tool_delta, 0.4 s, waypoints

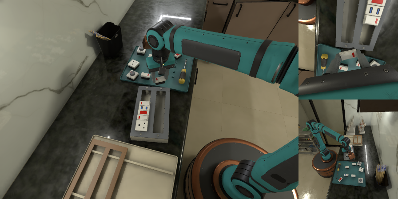R 34 569 514, 1 100 0, -97 1 -25, 49. Base. Camera 692, -2 82 57, 100 3 0

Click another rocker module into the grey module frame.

R548579507500500541490 B500500500
